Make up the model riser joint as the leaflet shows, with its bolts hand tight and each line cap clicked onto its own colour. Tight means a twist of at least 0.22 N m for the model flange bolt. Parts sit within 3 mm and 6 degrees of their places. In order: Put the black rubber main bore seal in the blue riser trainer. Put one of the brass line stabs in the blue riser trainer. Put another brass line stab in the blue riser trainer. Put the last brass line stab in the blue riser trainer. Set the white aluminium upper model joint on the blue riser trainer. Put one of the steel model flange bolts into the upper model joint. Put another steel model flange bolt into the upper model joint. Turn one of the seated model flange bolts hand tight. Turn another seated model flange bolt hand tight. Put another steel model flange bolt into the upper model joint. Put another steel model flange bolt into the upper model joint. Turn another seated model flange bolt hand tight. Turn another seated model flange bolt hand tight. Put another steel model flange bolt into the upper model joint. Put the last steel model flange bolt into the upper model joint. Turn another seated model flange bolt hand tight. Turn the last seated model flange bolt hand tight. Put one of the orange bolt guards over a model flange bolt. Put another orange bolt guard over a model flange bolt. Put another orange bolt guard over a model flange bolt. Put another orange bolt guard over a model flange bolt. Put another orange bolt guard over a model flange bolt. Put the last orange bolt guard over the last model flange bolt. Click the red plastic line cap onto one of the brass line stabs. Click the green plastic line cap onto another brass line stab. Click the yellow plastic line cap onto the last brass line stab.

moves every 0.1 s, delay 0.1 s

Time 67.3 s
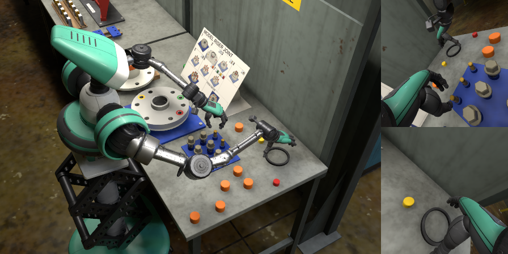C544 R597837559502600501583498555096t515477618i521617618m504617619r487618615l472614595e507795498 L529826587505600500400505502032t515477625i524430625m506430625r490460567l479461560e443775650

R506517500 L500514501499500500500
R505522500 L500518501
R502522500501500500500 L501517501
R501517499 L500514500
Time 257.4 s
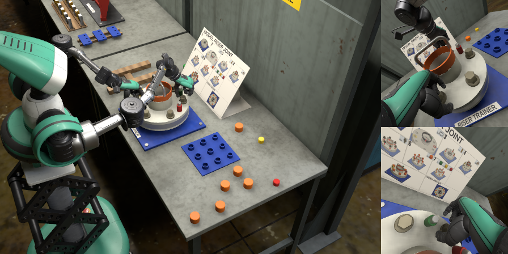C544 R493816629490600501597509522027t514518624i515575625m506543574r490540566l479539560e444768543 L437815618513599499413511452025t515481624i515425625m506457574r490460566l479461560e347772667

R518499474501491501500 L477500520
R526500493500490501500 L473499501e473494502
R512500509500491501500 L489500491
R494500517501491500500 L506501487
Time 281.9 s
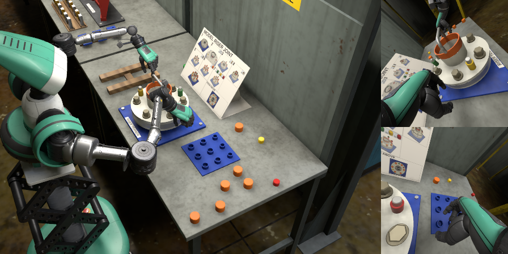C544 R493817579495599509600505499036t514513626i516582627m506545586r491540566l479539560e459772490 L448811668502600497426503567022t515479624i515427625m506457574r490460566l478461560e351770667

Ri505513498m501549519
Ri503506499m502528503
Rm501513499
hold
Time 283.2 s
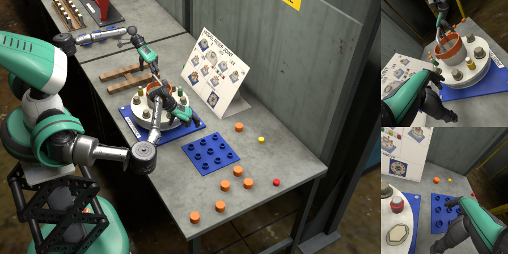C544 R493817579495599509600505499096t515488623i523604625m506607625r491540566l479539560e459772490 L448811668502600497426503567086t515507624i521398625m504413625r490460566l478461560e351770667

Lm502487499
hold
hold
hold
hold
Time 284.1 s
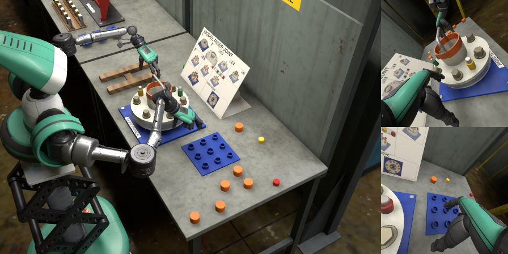C544 R497817573495600508600505500089t515496624i523598626m506602625r491540566l479539560e458772487 L448811668502600497426504567096t515512623i523394624m507394625r490460566l478461560e351770667

R534510452498496499500t500513500i500490500m500488500
R534511452498496499500t500507500i500488500m500488500e489497467
R534511452498496499500t500506500i500494500m500489500e489496471
R534511452498497499500i500496500m500495500e489498474 L499500500
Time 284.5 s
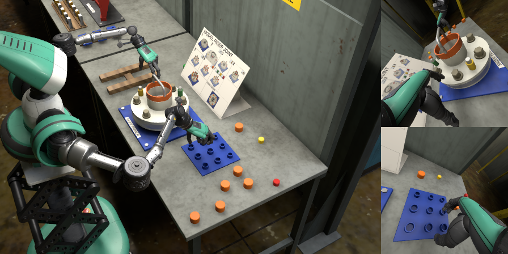C544 R511821553496600505600504505060t515511624i523584625m506586625r491540566l479539560e454772473 L448811667502600497426504567096t515512623i523394624m507394625r490460566l478461560e351770667

R533513452498497498500t500501500m501500500e489500477
R533514453498496498500t500505500i500496500m500499500l500500499
R534514453498496498500t500500501i500498500m500498500l500501500
R533515454498497499500t500503500
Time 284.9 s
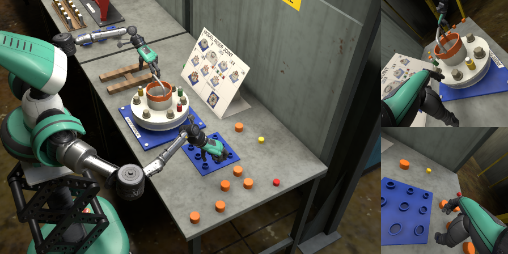C544 R526827533498600502599502511053t515514624i523581625m507583625r491540565l479539559e450772463 L448811668502600497426504567096t515512623i523394624m507394625r490460566l478461560e351770667

R527514461499497499500t500498500l500500501
R521512470499498499500
R513510481499499499500
R507507490
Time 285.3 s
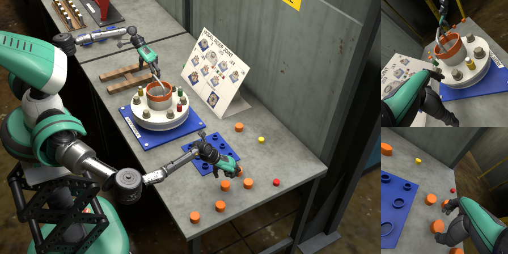C544 R537832517499600500599501514053t515513624i523581625m506581625r491540566l479539560e448773460 L448811667502600497426503567096t515512623i523394624m507394625r490460566l478461560e351770667

R502504496500500499500
hold
R500500500
hold
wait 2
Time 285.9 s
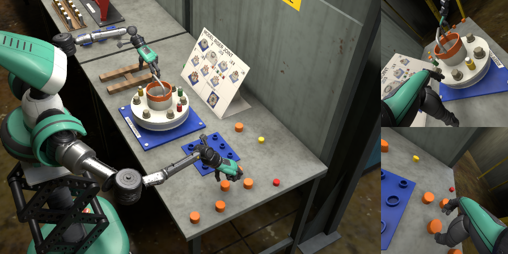C544 R538834516500600500599500514053t515513624i523581625m506581625r491540566l479539560e448774460 L448811667502600497426503567096t515512623i523394624m507394625r490460566l478461560e351770667

R498507500500499500500
R497515500
R497519500
R498518500
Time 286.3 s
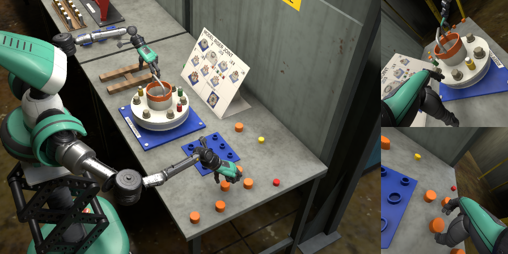C544 R537838516500600500599500515053t515513624i523581625m506581625r491540566l479539560e448775460 L448811667502600497426503567096t515512623i523394624m507394625r490460566l478461560e351770667

R499515500
R500510500e501500502
hold
R500500500
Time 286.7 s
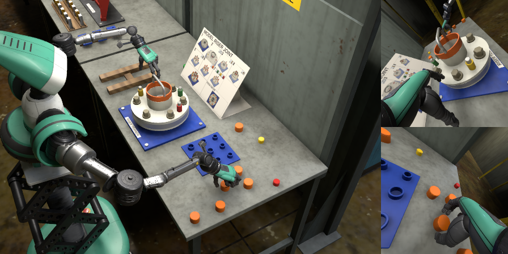C544 R537844516500600500599500515053t515513624i523581625m506581625r491540566l479539560e448776461 L448811667502600497426503567096t515512623i523394624m507394625r490460566l478461560e351770667

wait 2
R500500500t500503500i500497500m500497500
Rt500508500i500492500m500492500
R500501500t500512500i500488500m500488500
Rt500503500i500499500m500499500
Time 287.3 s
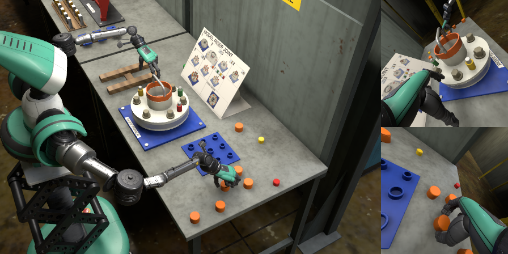C544 R537844516500600500599500515043t515518624i523576625m506576625r491540566l479539560e448776461 L448811668502600497426503567096t515512623i523394624m507394625r490460566l478461560e351770667

R500501500t501513498i500494499m500494499r499500499l500500498
R500501500t502524493i499489497m499489496r500500497
Rt503532489i499483496m499483494l501500497
R500499500t502529490r500500497
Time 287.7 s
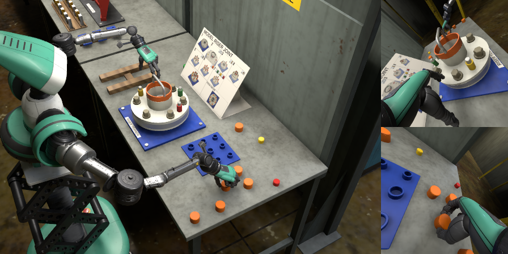C544 R537844516500600500599500515032t516525624i523571625m506572625r490540564l479539558e448776461 L448811668502600497426503567096t515512623i523394624m507394625r490460566l478461560e351770667

Rm500484495r500500497l501501497
R500498500t501526492i498486497m500485496
Rt501524492i498488497m500486496r500500497l500500498
R499497500t501521493i498490497m500488496r500500497l500500498
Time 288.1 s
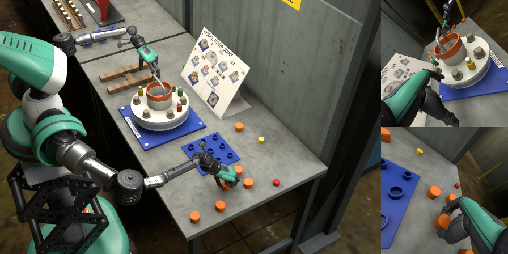C544 R537844516500600500599500515031t515525624i524570625m506572625r491540561l479540555e448776461 L448811667502600497426503567096t515512623i523394624m507394625r490460566l478461560e351770667

R498492502t501519495i499491498m500490497l500500498
R495485507t501517496i499492498r499501498l500501498
R485480521500501500500t501516496i499493499m500491497l500501498
R474477535500502500500t501516496
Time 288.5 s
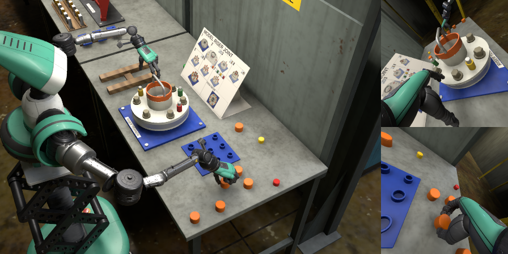C544 R535840518500600500599500515032t515524624i523570625m506572625r490540558l479540553e448775461 L448811667502600497426503567096t515512623i523394624m507394625r490460566l478461560e351770667

R469476542500503500500r500501499l500501499
R469477544500503500500l500501499e506495509
R469479545500503500500r500501499e509495515
R468480544
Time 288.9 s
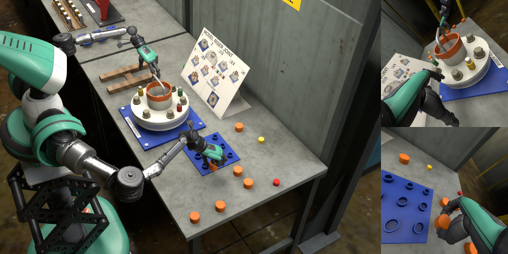C544 R523831536500600500599500511032t515524624i523570625m507572625r490541556l478542551e449774462 L448811668502600497426503567096t515512623i523394624m507394625r490460566l478461560e351770667

R468480544500502500500
R468480544500503500500
R468480545500503500500
R468480545500502501500e512495533
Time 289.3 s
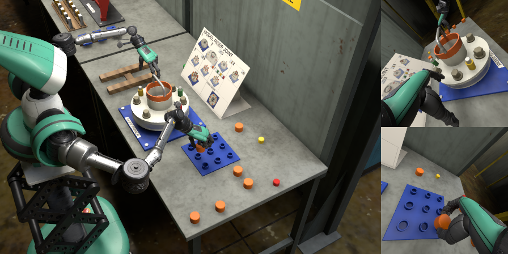C544 R509822554501600500600499507032t515524624i523570625m507572625r490542556l478542551e453773471 L448811667502600497426503567096t515512623i523394624m507394625r490460566l478461560e351769667

R468480544500502501500e511494535
R468480544500503500500e510494539
R467481544500503500500e508495542
R468481544500503500500e505494544
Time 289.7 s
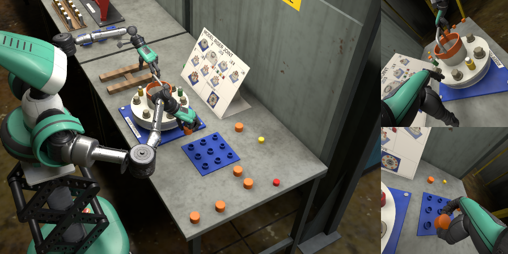C544 R496814573501600500600499503032t515524624i523570625m507572625r490542556l478542551e458771486 L448811667502600497426503567096t515512623i523394624m507394625r490460566l478461560e351770667

R468482544e502494546
R468483544500502500500e499494547
R472488537500502500500e497495541
R478491530500502500500
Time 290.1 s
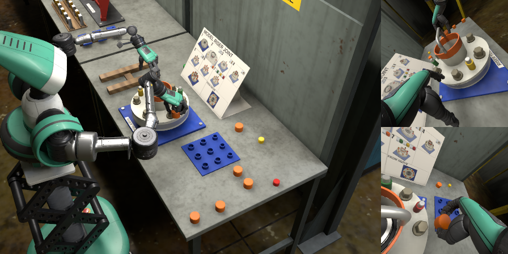C544 R482807592501600500600499500032t515524624i523570625m507572625r490542556l478542551e459769505 L448811668502600497426503567096t515512623i523394624m507394625r490460566l478461560e351769667

R485497520
R491500511
R497501504
R499501501
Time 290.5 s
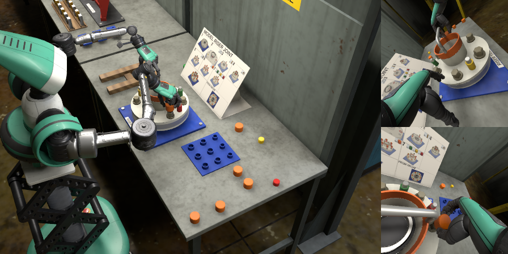C544 R477806599500600499600500498032t515524624i523570625m507572625r490542556l478542551e457768515 L448811668502600497426503567096t515512623i523394624m507394625r490460566l478461560e351769667

hold
hold
hold
R500500499t502516496m499491497r500501500
R500502499
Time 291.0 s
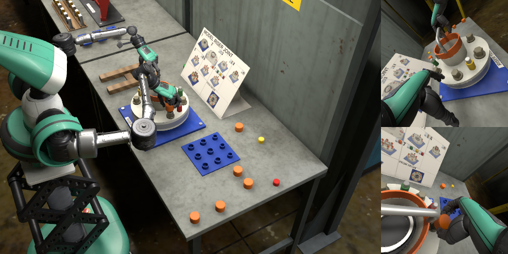C544 R477806599500600500600500498032t515524624i523570625m507572625r490542556l478542551e457768516 L448811668502600497426503567096t515512623i523394624m507394625r490460566l478461560e351769667

R500505500
R501506500
R501505500
R500504499
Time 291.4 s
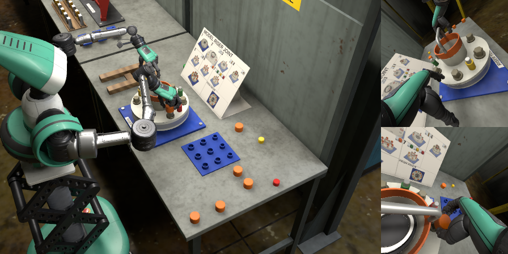C544 R477808599500600500600500498032t516524624i523570625m506572625r490543556l478542551e457769516 L448811668502600497426503567096t515512623i523394624m507394625r490460566l478461560e351769667

R500505499
R500505500
R500505500
R499505500
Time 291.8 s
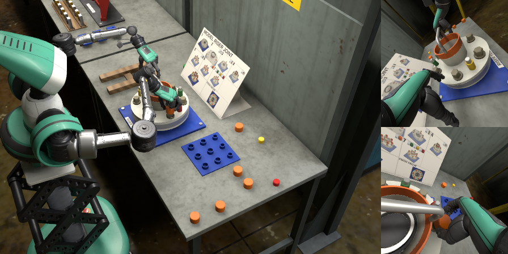C544 R477810599500600500600500498032t516524624i523570625m506572625r490543556l478542551e457770515 L448811668502600497426503567096t515512623i523394624m507394625r490460566l478461560e351769667

R499505500
R500505500
R500505500
R500505500t500517496i499492498
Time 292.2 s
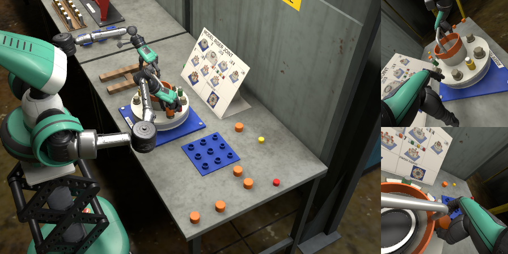C544 R477813599500600499600500498032t516524624i523570625m506572625r490543556l478542551e457771515 L448811668502600497426503567096t515512623i523394624m507394625r490460566l478461560e351769667

R500505500
R500505499
R500505499
R499505500
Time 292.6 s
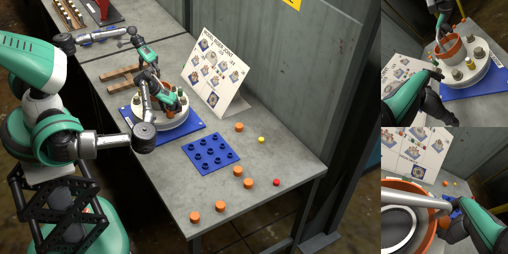C544 R477815599501600500600499498032t515524624i523570625m506572625r490543556l478542551e457773515 L448811668502600497426503567096t515512623i523394624m507394625r490460566l478461560e351769667

R499504500
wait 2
Rt500509498i500496499m500495499
R500501499t500499500i500499500m500499500
R500500499i500501500m500501500
R500499500t500499500i500502500m500502500
R499495500t500499500i500502500m500502500
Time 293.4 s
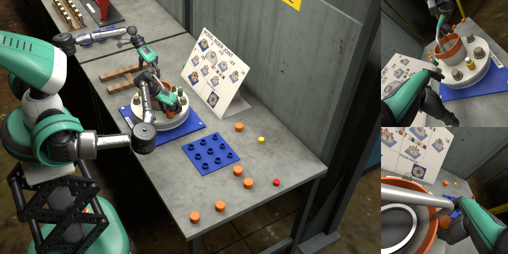C544 R477816599500600500600500498035t515522624i523571625m506573625r490543556l478542551e457773515 L448811668502600497426503567096t515512623i523394624m507394625r490460566l478461560e351770667

R501490497t500498500i500503500m500503500
R506486487t500492500i500507500m500507500r500499502l500499503e504491486
R513486474500499500500m500505500r500498506e506491473
R520492461500497500500l501498506e506494458
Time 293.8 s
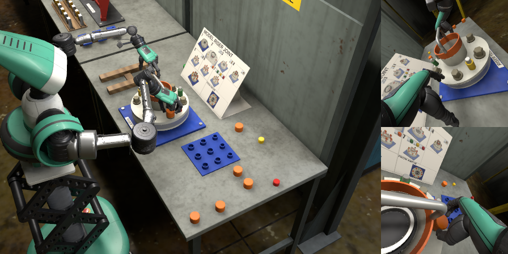C544 R478813597500600500600500498042t515519624i523575625m506577625r490542557l478541551e458771513 L448811668502600497426504567096t515512623i523394624m507394625r490460566l478461560e351770667

R524499451500496501500r500499503l500499503
R525503447500497500500r500500502l500500503
R525505447500497500500r500500502l500500502
R525506448500496500500
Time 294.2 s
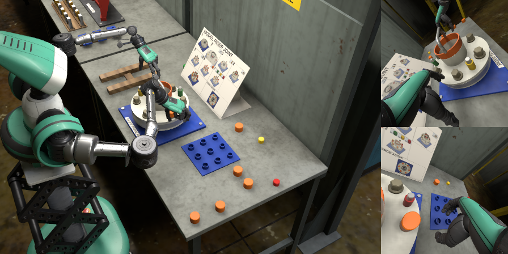C544 R487811578500600500600500503050t515514624i523579625m506580625r490540562l478540556e459770493 L448811667502600497426504567096t515512623i523394624m507394625r490460566l478461560e351770667

R525506449500496500500r500500502e487497450
R525507448499497500500r500500502l501500501
R525506448499497501500r500500502
R525507448500497501500
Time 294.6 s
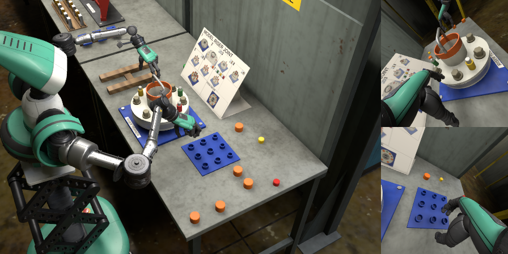C544 R498814556501600500600499508051t515514624i523579625m506580625r490540565l478540558e454770471 L448811668502600497426504567096t515512623i523394624m507394625r490460566l478461560e351769667

R525506448500497500500l500499501
R525506447500497500500
R525507448500496500500
R525508448500496500500
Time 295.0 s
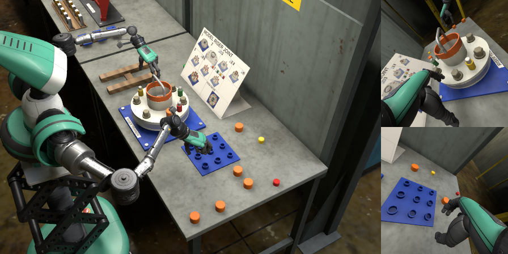C544 R508817534500600500599500513051t515514624i523579625m506580625r490540566l479539560e445769455 L448811667502600497426504567096t515512623i523394624m507394625r490460566l478461560e351770667

R525509448500497500500
R524509448500497500500
R524512449500497500500
R524516450500497500500
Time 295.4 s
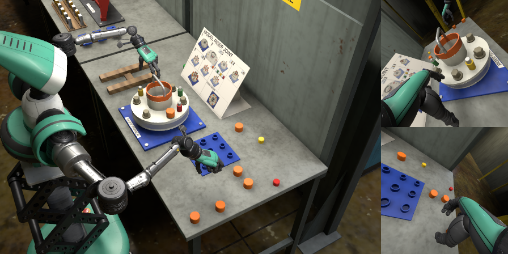C544 R519820512500600500598500518051t515514624i523579625m506580625r490540566l479539560e437768446 L448811667502600497426504567096t515512623i523394624m507394625r490460566l478461560e351770667

R522521453500497500500
R517524463499497500500
R511524475
R506519487
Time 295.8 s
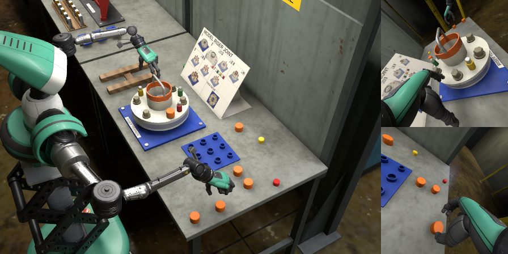C544 R528829493499600500597501523051t515514624i523579625m506580625r490540566l479539560e434768443 L448811667502600497426503567096t515512623i523394624m507394625r490460566l478461560e351770667

R502512495
R500506499
hold
hold
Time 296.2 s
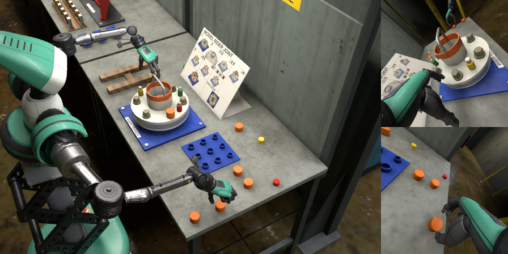C544 R530834489500600500597501523051t515514624i523579625m506580625r490540566l479539560e434769443 L448811668502600497426503567096t515512623i523394624m507394625r490460566l478461560e351770667

hold
hold
R500507501501499500500
R501514501
R501518501e503500503
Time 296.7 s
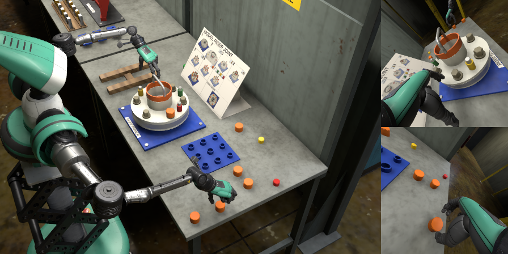C544 R530836490500600500597500524051t515514624i523579625m506580625r490540566l479539560e434769444 L448811668502600497426503567096t515512623i523394624m507394625r490460566l478461560e351770667

R500517501500500499500
R500512501
R499509500
R500504500
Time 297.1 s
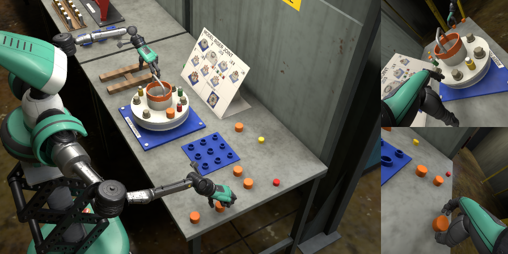C544 R530843490500600500597500524051t515514624i523579625m506580625r490540566l479539560e436770445 L448811667502600497426503567096t515512623i523394624m507394625r490460566l478461560e351770667

R500502500
hold
hold
Rt500503500i500497500m500497500
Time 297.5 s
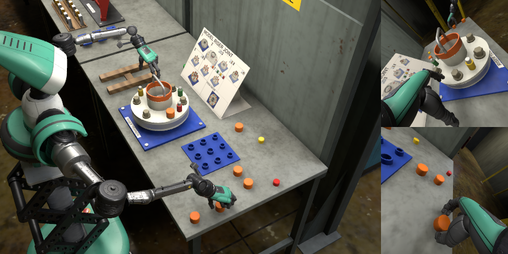C544 R530844490500600500597500524051t515514624i523579625m506580625r490540566l479539560e436771445 L448811667502600497426503567096t515512623i523394624m507394625r490460566l478461560e351770667

R500500500t500508500i500492500m500491500
R500501500t500501500i500498500m500497500
Rt500509499i500496500m500496499r500500499l500500499
R500501500t500501500m501498500r500499500l501500500
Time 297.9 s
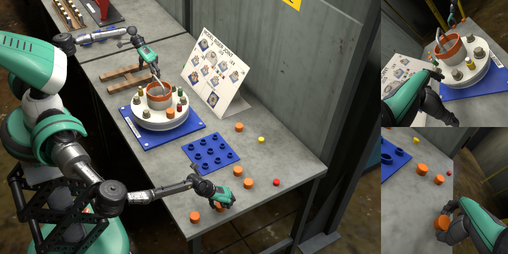C544 R530844490500600500597500524041t515518624i523575625m506574625r490540566l479539560e436771445 L448811667502600497426503567096t515512623i523394624m507394625r490460566l478461560e351770667

Rt500503500i500495500m501495500r500500501
Rt500498500i500495500m500501500r500500501
Rt500507499i500497499m500497499
R499499499t502520495i499493498m499492497r500500497l500500498
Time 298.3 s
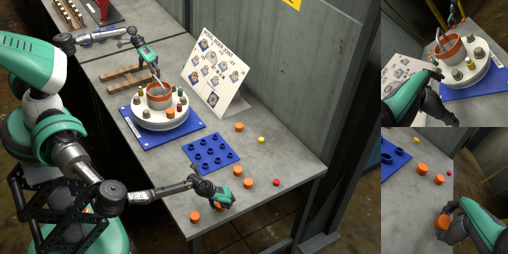C544 R530844490500600500597500524037t515520624i524570626m506573625r490540566l479539560e436771445 L448811668502600497426503567096t515512623i523394624m507394625r490460566l478461560e351770667

R499498499t502524494i499491498m500489497l500500497
R500498500t502521495r500500497
R500497501i499489498m500488497r500500497l501500497
R498492503r500500497
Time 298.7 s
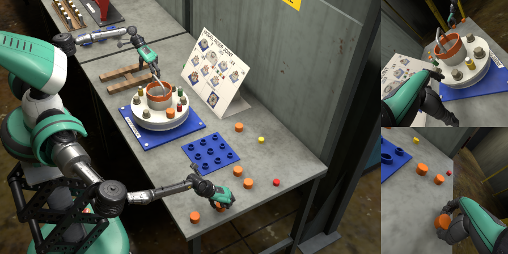C544 R530844490500600500597500524032t515524624i524570625m507572625r490540563l479539557e436771445 L448811667502600497426503567096t515512623i523394624m507394625r490460566l478461560e351770667

R494486508t501518496i499491498m499490497r500500497l501501498
R483481524500501500500t501517496i499492498r500500497l500500498
R472479539500502500500t501516496i499493498m500492497l500500498
R466479546500503500500r500501497l500500498
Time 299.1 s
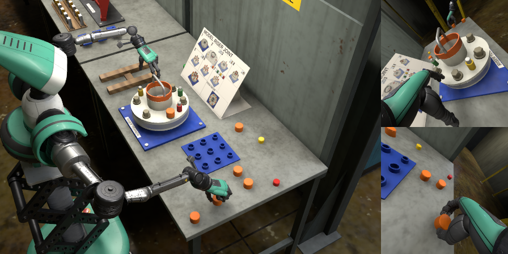C544 R525838497500600500597500523032t515523624i524569625m506571625r491540560l479539554e435769444 L448811667502600497426503567096t515512623i523394624m507394625r490460566l478461560e351770667

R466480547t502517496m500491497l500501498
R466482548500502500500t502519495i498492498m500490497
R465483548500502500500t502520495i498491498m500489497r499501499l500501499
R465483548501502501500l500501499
